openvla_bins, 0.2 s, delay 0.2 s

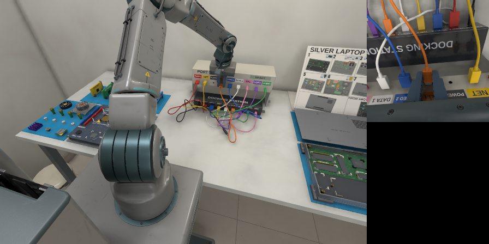R 186 -185 889, 11 57 81, -96 -16 24, 15. Base. Camera 550, -3 -76 -64

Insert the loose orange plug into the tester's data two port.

129 126 130 128 128 128 0 128 128 128
